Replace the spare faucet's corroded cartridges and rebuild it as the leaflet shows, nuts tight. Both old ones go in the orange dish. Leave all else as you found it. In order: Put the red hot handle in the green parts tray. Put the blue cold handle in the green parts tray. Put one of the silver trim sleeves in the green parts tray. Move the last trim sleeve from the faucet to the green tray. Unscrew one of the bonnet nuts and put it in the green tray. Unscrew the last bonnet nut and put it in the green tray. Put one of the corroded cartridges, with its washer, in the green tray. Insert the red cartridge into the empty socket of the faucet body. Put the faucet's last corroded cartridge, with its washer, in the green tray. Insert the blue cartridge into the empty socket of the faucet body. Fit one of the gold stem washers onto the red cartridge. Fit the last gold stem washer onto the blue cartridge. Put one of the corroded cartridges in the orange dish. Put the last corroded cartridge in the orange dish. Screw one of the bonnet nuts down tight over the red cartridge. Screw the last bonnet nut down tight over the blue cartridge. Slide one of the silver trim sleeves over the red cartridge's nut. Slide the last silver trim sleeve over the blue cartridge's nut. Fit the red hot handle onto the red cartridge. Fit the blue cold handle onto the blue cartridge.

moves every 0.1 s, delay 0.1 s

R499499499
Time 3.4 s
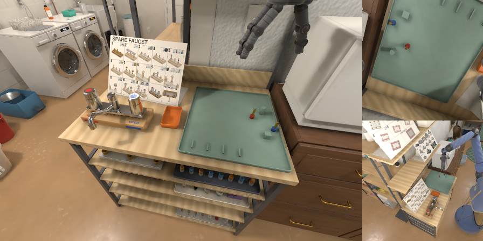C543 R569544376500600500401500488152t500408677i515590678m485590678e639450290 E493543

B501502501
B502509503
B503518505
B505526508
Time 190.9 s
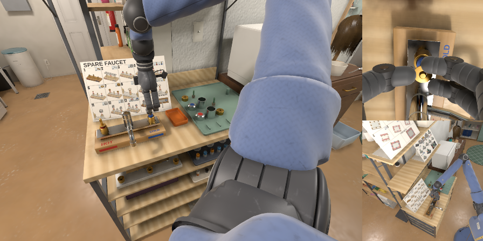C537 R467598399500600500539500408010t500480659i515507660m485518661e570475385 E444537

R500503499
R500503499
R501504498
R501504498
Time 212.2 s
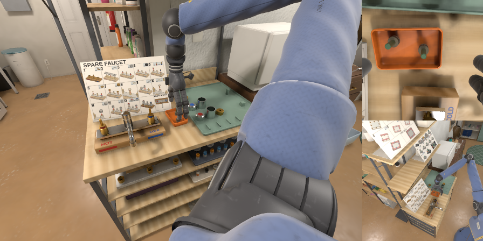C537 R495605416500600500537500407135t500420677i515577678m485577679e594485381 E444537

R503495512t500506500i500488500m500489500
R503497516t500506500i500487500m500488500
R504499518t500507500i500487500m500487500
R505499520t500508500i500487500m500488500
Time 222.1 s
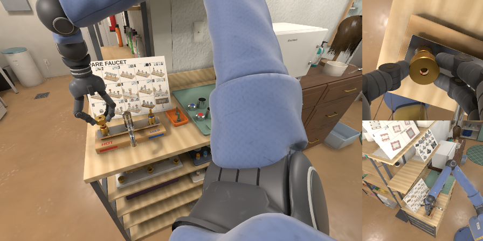C537 R420596379500600500577500563030t500473676i515526678m485526678e523471390 E444537

R500504499
R500504498
R500503498
R500503498
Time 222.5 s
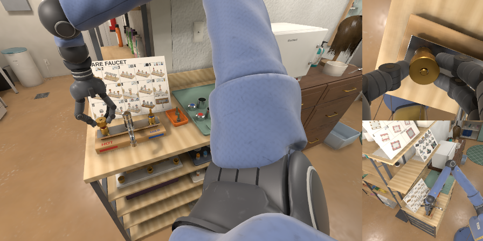C537 R420598379500600500577500563030t500473676i515526678m485526678e522472391 E444537

R500504499
R501504499
R501504499
R500504498
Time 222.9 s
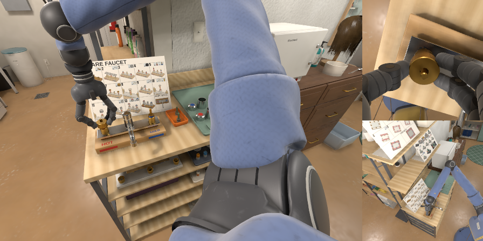C537 R420600379500600500577500563030t500473676i515526678m485526678e522473392 E444537

R500504498e499508505
R500503499
R501502499
hold
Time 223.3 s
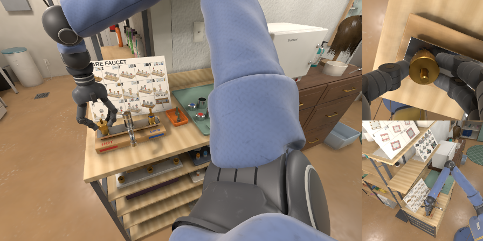C537 R420602379500600500577500563030t500473676i515526678m485526678e521474393 E444537

hold
R500500499500521500500e502522515
R500500499500541500500e503527518
R500500500500549500500i500488496
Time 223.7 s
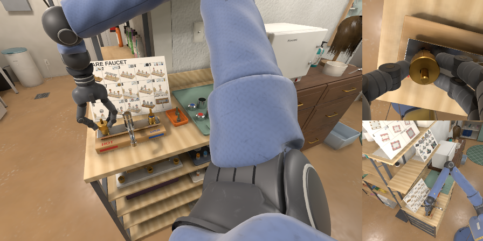C537 R420603379500600500589500546030t500473676i515526678m485526678e521477395 E444537

R500500499500550500500e500511507
R500500499500549500500e500506504
R500500500500548500500
R500500500500547500500
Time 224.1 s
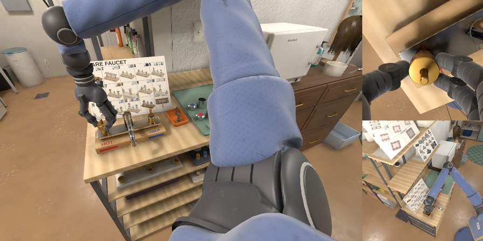C537 R419603379500600500597500476030t500473676i515526678m485526678e522482398 E444537

R500500500500548500500
R500500500500549500500e502511507
R501500500500550500500
R501500500500549500500
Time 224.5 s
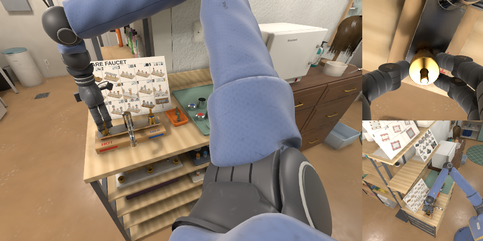C537 R419603379500600500565500424030t500473676i515526678m485526678e522484399 E444537

R501500500500548500500e502511506
R501500500500548500500
R501500500500548500500
R501500500500548500500e502510506
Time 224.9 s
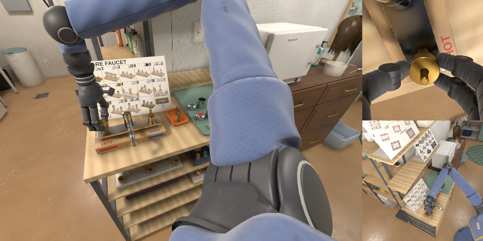C537 R420603380500600500490500400030t500473676i515526678m485526678e523487401 E444537

R501500499500548500500
R501500499500549500500e502511506
R501500499500548500500
R501500499500548500500
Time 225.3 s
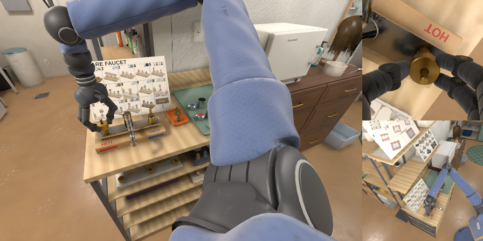C537 R420603380500600500434500425030t500473676i515526678m485526678e523490402 E444537

R501500499500548500500e501510505
R501500499500548500500
R501500499500547500500e501502501
R501500499500546500500
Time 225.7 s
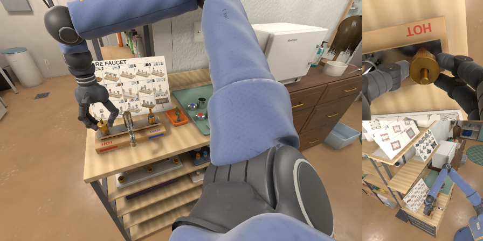C537 R420603379500600500400500495030t500473676i515526678m485526678e524492404 E444537

R501500499500547500500
R501500499500546500500e501508504
R500500499500532500500
R500500499500513500500
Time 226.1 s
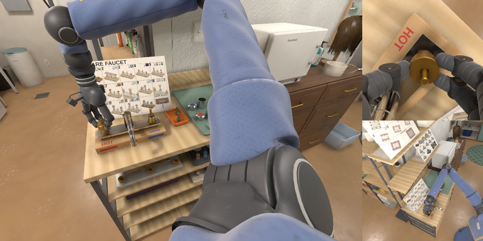C537 R420603379500600500418500557030t500473676i515526678m485526678e524492404 E444537

R501500499500503500500
hold
R500498499
hold
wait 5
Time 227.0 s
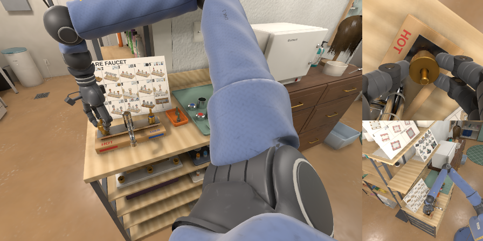C537 R420603379500600500421500562030t500473676i515526678m485526678e524493404 E444537

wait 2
R501499499500499500500t500508498i500493499m500494499e501499499
R501500499500497500500t500501500i500499500m500499500e500493496
R501500500501491500500t500499500i500501500m500501500e500488494
R501500500500482500500t500497500i500502500m500503500
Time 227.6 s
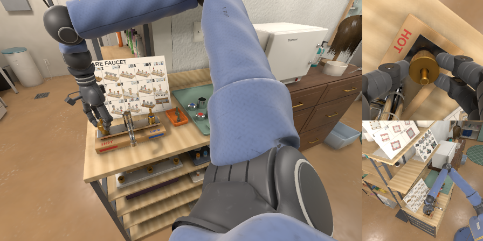C537 R420603379500600500419500559032t500472677i515527678m485526678e524491403 E444537

R501500500500470500500t500497500i500504500m500504500
R500499499500460500500t500495500i500505500m500506500e500504502
R500498499501455500500i500505500m500505500
R500499499501453500500t500497500i500503500e500500500
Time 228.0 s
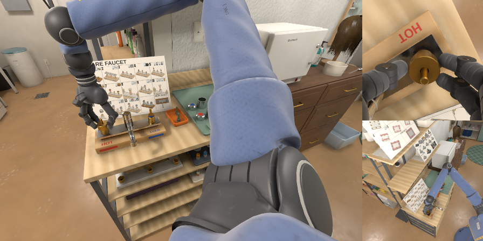C537 R420603379500600500403500523039t500468677i515531678m485530678e524488401 E444537

R499498499500453500500i500501500
R500498499500453500500
R499498499500453500500e499497498
R499499499501453500500
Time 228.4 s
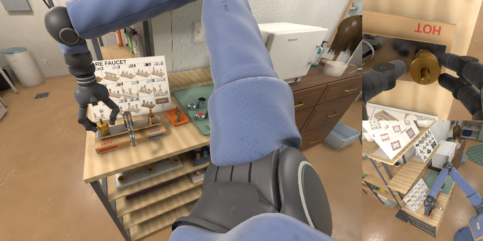C537 R420603379500600500411500454045t500465677i515534678m485533678e523486400 E444537

R499499499501452500500
R499498499500452500500e499496498
R500498498500453500500
R500499498500453500500
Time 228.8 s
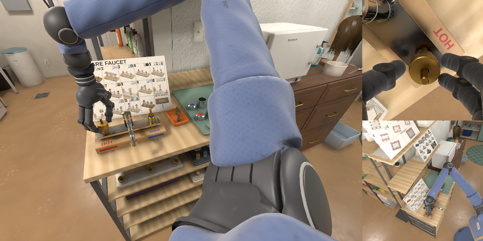C537 R420603380500600499471500404045t500465677i515534678m485533678e522483398 E444537

R499498498501453500500e498495497
R499498498501453500500
R500499498500452500500
R500498498500451500500e500495497
